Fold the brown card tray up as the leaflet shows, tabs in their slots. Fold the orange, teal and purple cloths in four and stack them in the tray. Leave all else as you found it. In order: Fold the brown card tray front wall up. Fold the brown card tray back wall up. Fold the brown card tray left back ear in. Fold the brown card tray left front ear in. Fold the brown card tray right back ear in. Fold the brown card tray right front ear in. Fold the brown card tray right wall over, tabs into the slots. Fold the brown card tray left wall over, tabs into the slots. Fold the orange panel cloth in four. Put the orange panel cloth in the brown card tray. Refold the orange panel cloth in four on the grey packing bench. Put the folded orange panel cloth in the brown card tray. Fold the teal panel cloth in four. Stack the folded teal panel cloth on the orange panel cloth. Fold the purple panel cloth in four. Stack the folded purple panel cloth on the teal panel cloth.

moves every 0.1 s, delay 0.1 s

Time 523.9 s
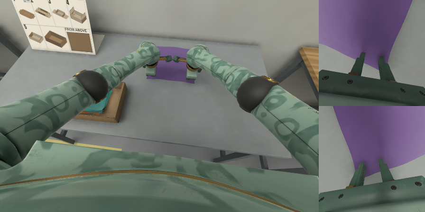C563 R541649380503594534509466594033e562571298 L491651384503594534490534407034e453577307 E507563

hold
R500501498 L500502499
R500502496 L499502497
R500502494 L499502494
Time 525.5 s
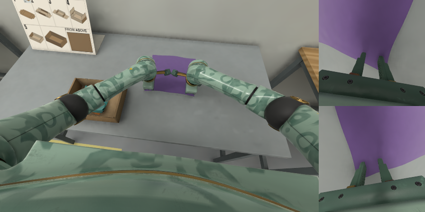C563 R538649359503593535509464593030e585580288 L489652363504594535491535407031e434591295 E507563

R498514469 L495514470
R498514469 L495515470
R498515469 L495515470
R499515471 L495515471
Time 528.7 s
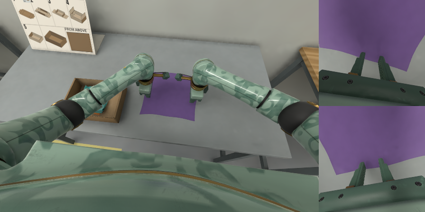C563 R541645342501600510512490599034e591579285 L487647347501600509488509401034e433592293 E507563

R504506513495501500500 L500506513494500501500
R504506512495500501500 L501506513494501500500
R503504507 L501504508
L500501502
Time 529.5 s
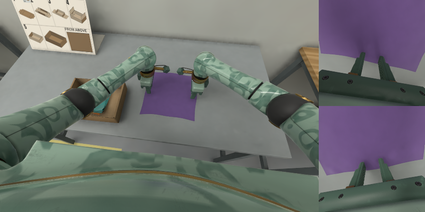C563 R543648348500600501512499599034e584578289 L487650353500600499487499401034e441588299 E507563

hold
R501501500 L501500500
hold
R500500500
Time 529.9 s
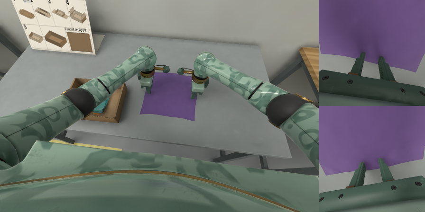C563 R544648348500600501512499599034e584578289 L487651354500600499487499401034e441588299 E507563

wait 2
R499502498 L500502498
R499504497 L500504496500499501500
R500505496 L499505496
R500505496 L499505497
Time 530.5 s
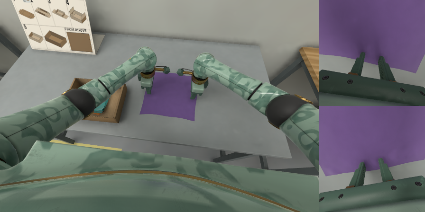C563 R543649348500600501512499599034e584579289 L487651353500600499488499401034e441588298 E507563

L499503498
hold
R500500499500501499500
L500500499
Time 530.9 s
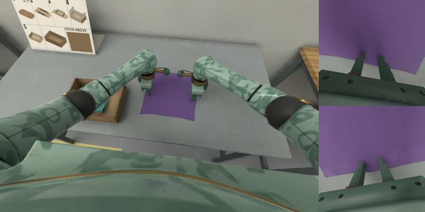C563 R543651347500600501512499599034e584579288 L487653352499600499488499401034e441589298 E507563

R500499500500500500500
hold
hold
hold
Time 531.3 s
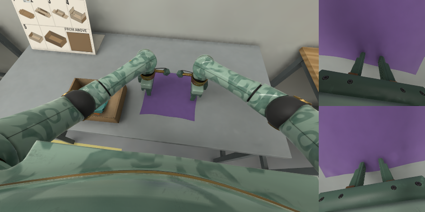C563 R543651347500600501513499599034e584579288 L487653352499600499488499401034e441589298 E507563

R500501499 L500501500
R500503499 L500503500
R500504500 L500503499
R500504500 L500504499
L500504499499500500500
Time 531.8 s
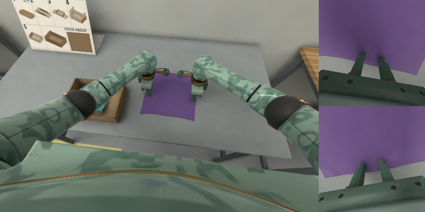C563 R543651347500600501513499599034e584580289 L487654352499600499488499401034e441589298 E507563

hold
hold
hold
R500503500
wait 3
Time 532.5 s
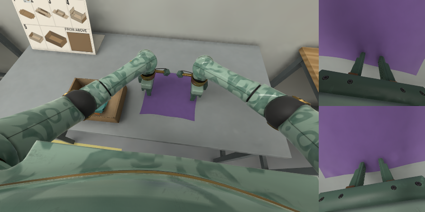C563 R543651347500600501513499599034e584580289 L487654352499600499488499401034e442589298 E507563

hold
L500504499500500499500
hold
R500504500500500500496 L500504499499500500496
hold
R500503499
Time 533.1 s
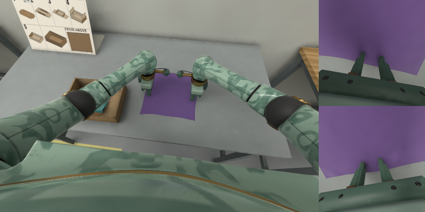C563 R543651347501600501513499599030e584580289 L487654352499600499488499401031e441589298 E507563

hold
R500503500500500500495 L500504499500500500495
hold
R500504500
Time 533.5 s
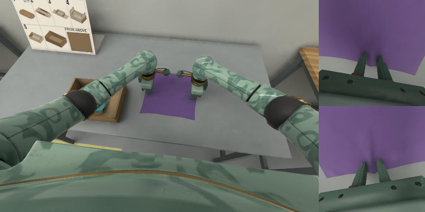C563 R543651347501600501513499599025e584580289 L487654352499600500488499401026e441589298 E507563

hold
R500503499499500500496 L499503499499500499495
L499504499
hold
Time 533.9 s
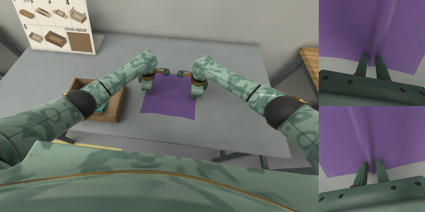C563 R543651347501600501513499599021e583579289 L487654352500600499488499401021e441589298 E507563

R500504499
R500504500500499500495 L499504500500500501496
hold
hold
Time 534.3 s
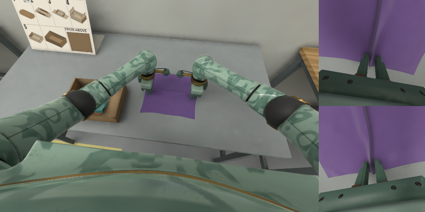C563 R543651347501600501513499599017e583579289 L487654353500600499488499401017e441589298 E507563

R500503499
R500503499500500500496 L499504499499500500495
R500504499
hold
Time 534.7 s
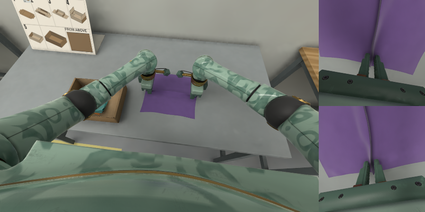C563 R543651347501600501512499599013e584580289 L487654352499600499488499401012e441589298 E507563

hold
R500504500499500500496 L499504499500499500497
L499504499500499500505
R500503499500500500500
hold
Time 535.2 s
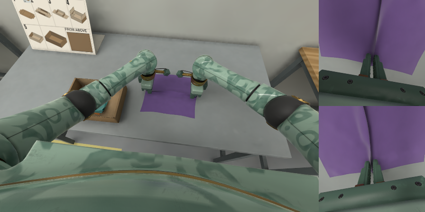C563 R543651347501600501513499599008e583579289 L487654352500600500488500401008e441589298 E507563

R500504499500500500497 L499504499499500500505
hold
R500504499500500500504 L499504499500500500509
hold
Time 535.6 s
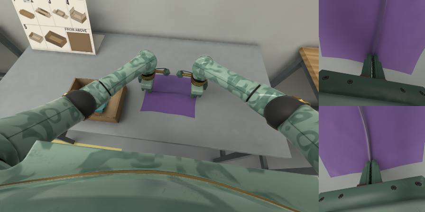C563 R543651347501600501513499599003e584580289 L487654352500600499488499401004e441589298 E507563

R500503499499500500497 L499504499499500500492
hold
R500504500
hold
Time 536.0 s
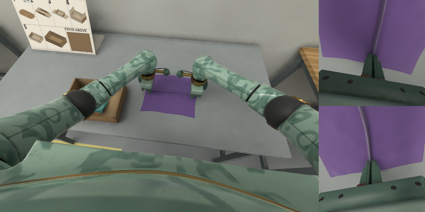C563 R543651347501600501513499599002e583579289 L487654352500600499488499401003e441589298 E507563

hold
R500503499
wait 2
R500499500 L500499499
R500494500 L500494499
R499488500 L500489500
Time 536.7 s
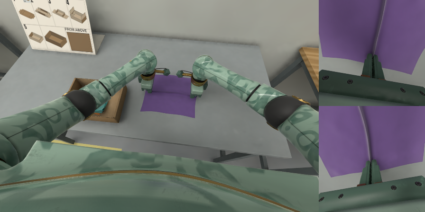C563 R543651347501600501513499599002e584579289 L487653352500600499488499401003e441589298 E507563

R499486499 L500486499
R500485500500499500500 L500484499
R500484501 L500484500500499500500
R500483501 L500483500
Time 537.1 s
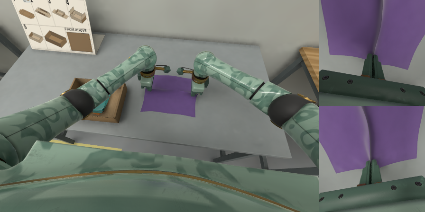C563 R543645347501600501512499599002e586578289 L487648352500600499488499401003e440588298 E507563

R500482501 L500482500
R500480501 L500480500
R500477502 L500477500
R500475502499499500500 L500474500501499500500
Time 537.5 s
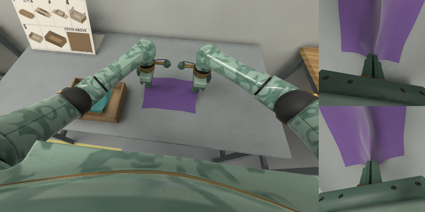C563 R543637348500600501512499599002e588574290 L487640352500600499489499401003e438587300 E507563

R500473502 L500473501
R500472503 L500472501
R501473503 L500473501
R500477503499499500500 L500478501
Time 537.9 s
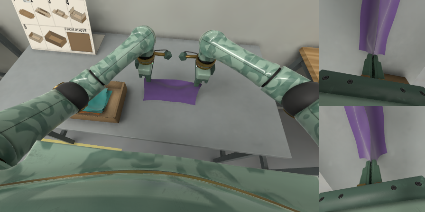C563 R543626349500600500511500599002e590569293 L487628353500600500490500401003e437584302 E507563

R500482502 L501482501
R500486502500500500500 L501486501500499500500
R501489502501500500500 L500489501501499500500
R500491502502500500500 L500491501
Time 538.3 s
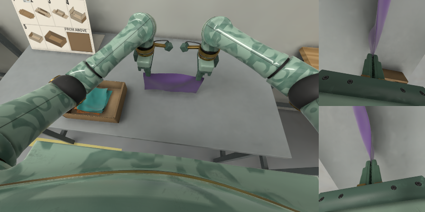C563 R543617350500600500510500599002e591565295 L488620353500600500491500400003e436580305 E507563

R499493501 L500492501501500500500
R500495500501500500500 L500494501501500500500
R500497500 L500497500501500500500
R500498500
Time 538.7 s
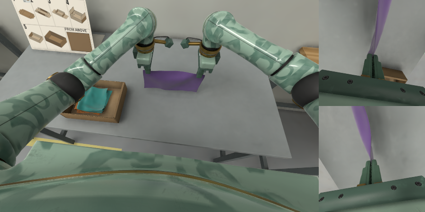C563 R543614350500600502510498599002e592563295 L488616354500600502491502400003e436579306 E507563

hold
hold
L500499500
hold
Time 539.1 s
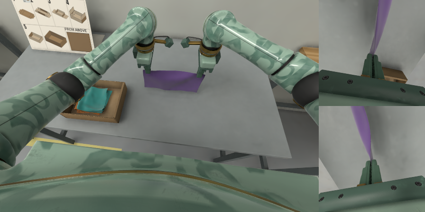C563 R543614351500600502510498599002e592563295 L488616354500600502491502400003e435579306 E507563

hold
hold
R500499499 L500499499
hold
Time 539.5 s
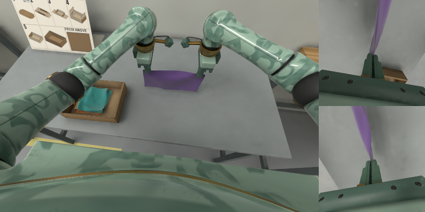C563 R543614351500600502510498599002e592563295 L488616354500600502491502400003e435579306 E507563

hold
hold
hold
R500505498502500499500 L499504498502500499500
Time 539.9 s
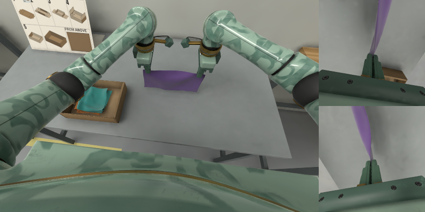C563 R543614350500600502510498599002e592563295 L488616354500600502491502400003e435579306 E507563

R499510496504500499500 L498509497504500499500
R499512493504500500500 L498511495504500499500
R500510492504500500500 L499510493504501499500
R499509490504500500500 L499508490505501500500e494513488
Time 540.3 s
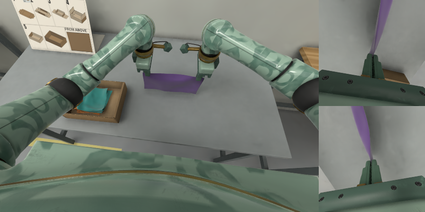C563 R543618349501600507510493599002e593566293 L487620352501600507491507401003e434582304 E507563

R498507487504500500500 L498507487505500500500
R498507483505500499500 L498507484504499499500
R498506481505499499500 L498507481504500499500
R498506480504500500500 L498506481505500500500
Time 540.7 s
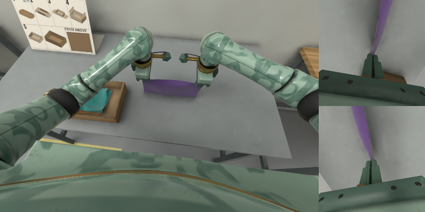C563 R543621343502599514510485598002e597569289 L487623346502599514491514401002e430587298 E507563

R498506481504500500500 L498506481505500500500
R498507482505500499500 L498507482505500500500
R498507483506500499500 L498508483505500499500
R498508483506500499500 L498508484506500499500
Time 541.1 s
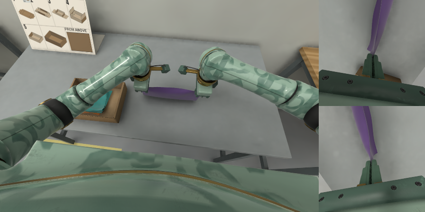C563 R542624335503598522510478597002e601572284 L486626338502598522490522403002e425591292 E507563

R498508484506500500500 L498508484506500499500
R498509484506500500500 L499509484506500500500
R498510484506500499500 L498510485506500500500
R499511484506500499500 L498512485506500499500
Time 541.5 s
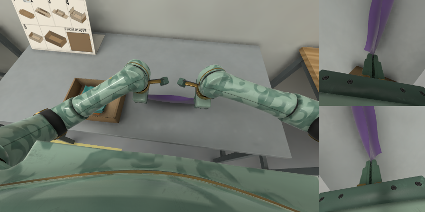C563 R541628328503595531510469595002e604576279 L485630332503595531491531405002e421595285 E507563

R498513483506499499500 L498513484506500499500
R498515483506499499500 L499515484506500499500
R498516484506500500500 L499516484506500499500
R499515486506500500500 L498515486507500499500
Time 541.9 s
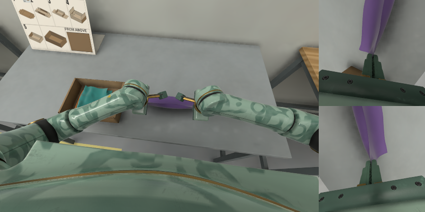C563 R540635321504592539509460591002e605580273 L485637325504592539491540409002e416598278 E507563

R499514487506500499500 L498514487506500500500
R499513488505500499500 L499514489504500500500
R499512489504500500500 L499513490504500499500
R499511491503500500500 L499511490503500499500
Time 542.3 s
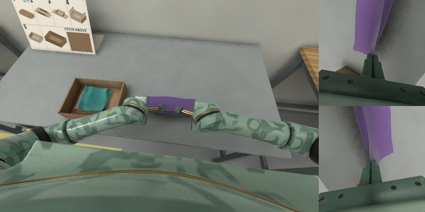C563 R540641316505588546509453588002e606585268 L484643320505588547491547412002e413599273 E507563

R499511491503500500500 L500510491503500500500
R499510492503500500500 L499511492503500500500
R499510492 L499510493
R499509494502500500500 L499509494502500500500
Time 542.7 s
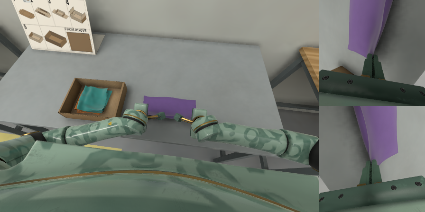C563 R540646312505586550509450586002e606587264 L483648316505586550492551414002e411600269 E507563

R499508495503500500500 L500508496503500500500
L500504497
hold
L500500500
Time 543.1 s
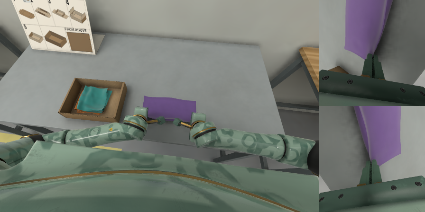C563 R539648311505585553509447585002e605589262 L483650314505585553491553416002e411600268 E507563

R500500500
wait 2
R500498501500500500511 L500498501500500500511
R500497502500500500520 L500498502500500500520
R500497502 L500498502
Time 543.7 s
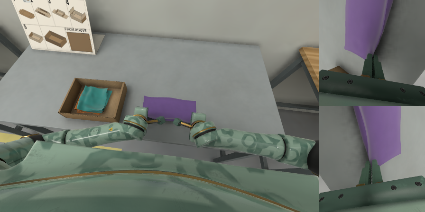C563 R539648311505585552509447585014e605589262 L483650315505585553492553416007e411600268 E507563

L500497501
R500498497499500500500 L500498497499500500500
R500498494497500500500 L499499494497500500500
R499499492497500500500 L499499491497500500500
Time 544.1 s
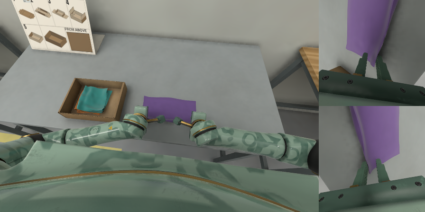C563 R539647311505585552509448585022e605589262 L483650315505585552492552415022e411600268 E507563

R499499490497500500500 L499499490497500500500
R499499489495500500500 L499499490496500501500
R499498489494500501500 L499498490495500501500
R499497491495500501500 L499498490494500501500
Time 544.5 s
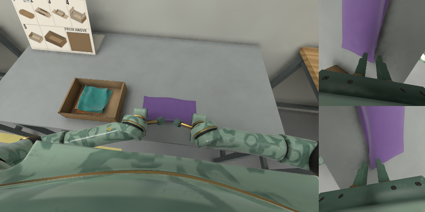C563 R539647307505588547509453588022e606589262 L483649311505588548491548413022e411601266 E507563

R499497492495500500503 L499497492494500501503
R499496495493500500500 L499495495493500501500
R500493498492500501505 L499494498492500501500
R500491500492500501500 L500491500492500501500
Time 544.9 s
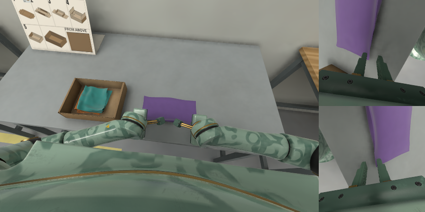C563 R539646304504592539509461592025e606588262 L483648307504592539491539408025e411601266 E507563

R500489500493500500500 L501489500493500500505
R500486502493500501500 L500487501493500501500
R500485503493500501500 L499486502493500501500
R500491502495500500500 L501490502
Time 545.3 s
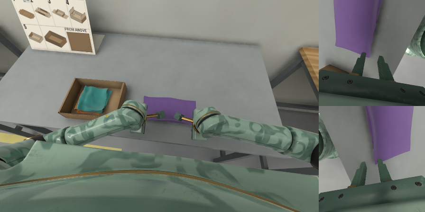C563 R539641304503596528509472595028e606586266 L483643307503596528490528405030e414602267 E507563

R500497500498500500503
hold
hold
hold
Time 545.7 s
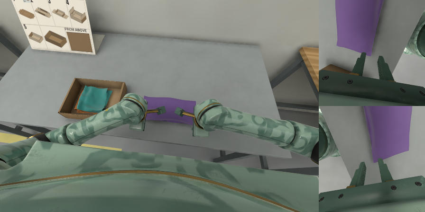C563 R539639304502597524509476597031e606585267 L483641308503597525490525404030e415602269 E507563

L500500500499500500500
hold
hold
R500498501500506501500 L501496506499505501503
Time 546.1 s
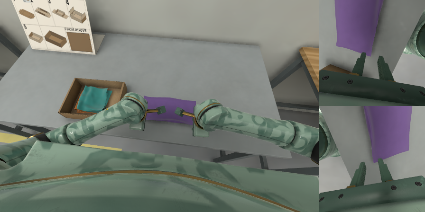C563 R539639304503597524509476597031e606585267 L483641308503597524490524403030e416602269 E507563

R499496501500512502504 L502493513497511502505
R499495501500514503500 L502493516495514503500
R499495502500513503500 L502493515495514503500
R499495502500513503500 L503493514495514503500
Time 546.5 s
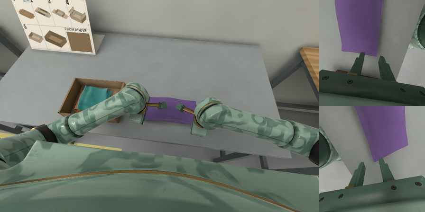C563 R539637304503597523526477594035e606585267 L484638313503598518474518405035e417600274 E507563

R498496502500513503504 L504494514496514503504
R498497501500514503500 L504495514496513502500
R498497501500514503500 L504496513495513502500
R498498502500513503500 L504497512495513503500
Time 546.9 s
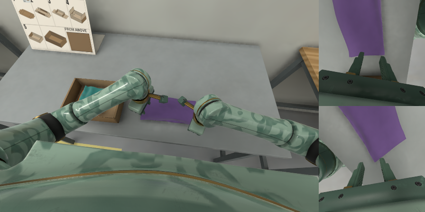C563 R538635305503597523546479586039e605586268 L485636320502599511455511412039e420597283 E507563

R498499502500513503504 L504498512496514502504
R497500502500514503500 L505499512496515501500
R495500503500514503500 L506500512496515500500
R494500503500514503500 L507500513496515500500
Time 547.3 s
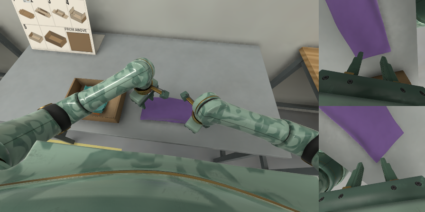C563 R537635306503598522564482575043e603587268 L487636325501600503436503423043e423593289 E507563

R494500503500515503504 L508500513496515500504
R493500503499515503500 L510501512496515499500
R492500504499515503500 L510502512495515499500
R491501505500515503500 L511501511495515500500
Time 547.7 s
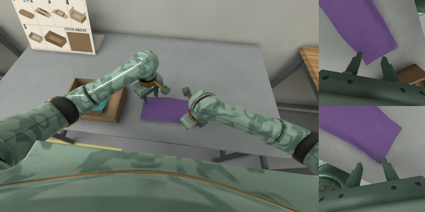C563 R534635308502598520580486559047e600589268 L491636331502600495420499440047e429591294 E507563

R491501504500515503504 L511501510496515500503e520496507
R490501504500514503500 L511502508496515499500
R490501504500514503500 L511502506496515499500
R489501504500515503500 L511502504496515500500
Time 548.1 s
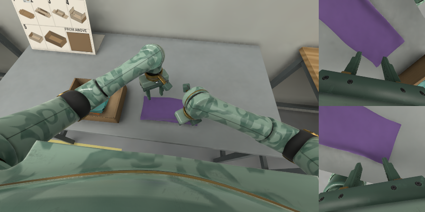C563 R529636310502598519591490539051e595591270 L496637335501599487408496460050e437589298 E507563

R490502505500515502500 L511502502496514500503
R490502505500512502500 L511502500497512499500
R490502504500510502503 L511503498498510498500
R489503504499509502500 L512504498498509498500
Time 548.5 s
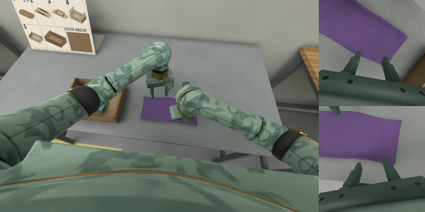C563 R525637312502598518598494520051e589593271 L500638336498598482402495480053e445586300 E507563

R489504505499508502503 L513505498498509499500
R489506506500509502500 L513506498498509499500
R488506505500509502500 L514507498498509498503
R487506505500509502500 L514507497498509498500
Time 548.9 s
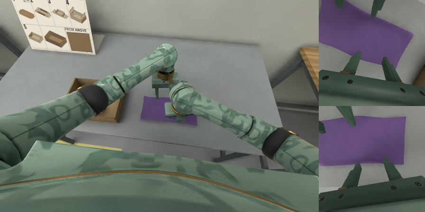C563 R520640314502599517600497506055e584594272 L506641335498598478400496494055e452585300 E507563

R488507506500509501500 L514507498498508498500
R487508506499508501503 L515507498498508498500
R488507505499508502500 L514507498499508499500
R493504503 L509505498499505499500
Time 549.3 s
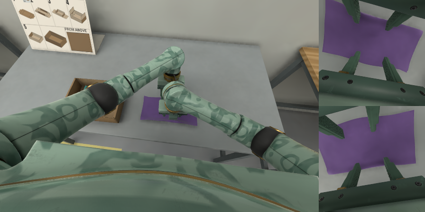C563 R515643317502599515600499493058e577596273 L513645334497597475400499507056e460583300 E507563

R497501500 L503501499500502499500
hold
hold
R502504499 L501504500
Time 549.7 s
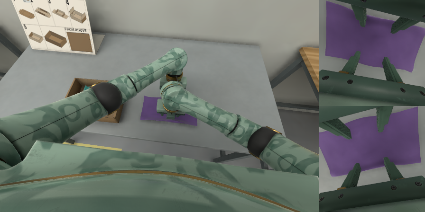C563 R513644318502599515600500490058e575596273 L514645334497597474401500510056e463582300 E507563

R503508499 L502508499
R504510500501501500500 L503509499
R503509500 L503509499
R503509499 L503509499
